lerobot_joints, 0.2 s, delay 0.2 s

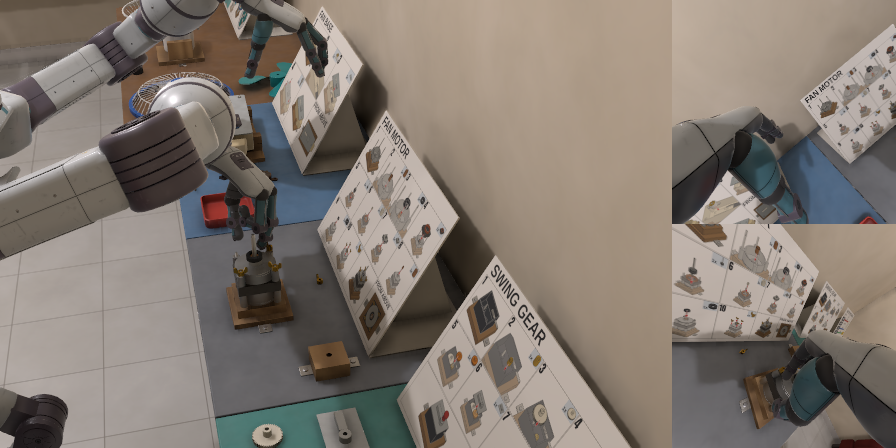R joints 149 8 -106 107 88 -108 129, 630 82 123, -9 -20 -98, 77 -64 5, 20, tips 21 30 153, 22 87 155, 9 54 93. L joints 119 66 -47 108 75 -97 34, 708 397 322, 0 0 -100, -100 0 0, 119, tips 22 14 152, 30 -130 154, 6 -130 154. Torso joints 291. Camera 738 -1275 1004, 3 84 -54, 100 -5 -2
{"right_j1.pos": 149.4, "right_j2.pos": 7.6, "right_j3.pos": -105.9, "right_j4.pos": 107.2, "right_j5.pos": 87.9, "right_j6.pos": -107.8, "right_j7.pos": 129.3, "right_grip.pos": 17, "right_thumb_x.pos": 21.2, "right_thumb_y.pos": 30.0, "right_thumb_z.pos": 152.9, "right_index_x.pos": 22.1, "right_index_y.pos": 87.4, "right_index_z.pos": 154.5, "right_middle_x.pos": 8.7, "right_middle_y.pos": 54.2, "right_middle_z.pos": 92.7, "left_j1.pos": 119.1, "left_j2.pos": 66.1, "left_j3.pos": -46.7, "left_j4.pos": 107.9, "left_j5.pos": 75.2, "left_j6.pos": -97.1, "left_j7.pos": 34.5, "left_grip.pos": 100, "left_thumb_x.pos": 21.5, "left_thumb_y.pos": 13.7, "left_thumb_z.pos": 151.9, "left_index_x.pos": 29.9, "left_index_y.pos": -129.6, "left_index_z.pos": 153.6, "left_middle_x.pos": 5.8, "left_middle_y.pos": -130.2, "left_middle_z.pos": 154.5, "t1.pos": 290.7}

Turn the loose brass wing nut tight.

{"right_j1.pos": 148.7, "right_j2.pos": 7.2, "right_j3.pos": -106.2, "right_j4.pos": 103.6, "right_j5.pos": 86.1, "right_j6.pos": -106.9, "right_j7.pos": 126.1, "right_grip.pos": 16, "right_thumb_x.pos": 21.5, "right_thumb_y.pos": 30.7, "right_thumb_z.pos": 152.8, "right_index_x.pos": 21.7, "right_index_y.pos": 83.9, "right_index_z.pos": 154.0, "right_middle_x.pos": 8.7, "right_middle_y.pos": 54.2, "right_middle_z.pos": 92.8, "left_j1.pos": 119.2, "left_j2.pos": 66.0, "left_j3.pos": -46.7, "left_j4.pos": 108.0, "left_j5.pos": 75.2, "left_j6.pos": -97.2, "left_j7.pos": 34.6, "left_grip.pos": 100, "left_thumb_x.pos": 21.5, "left_thumb_y.pos": 13.7, "left_thumb_z.pos": 151.9, "left_index_x.pos": 29.9, "left_index_y.pos": -129.6, "left_index_z.pos": 153.6, "left_middle_x.pos": 5.8, "left_middle_y.pos": -130.1, "left_middle_z.pos": 154.5, "t1.pos": 290.7}
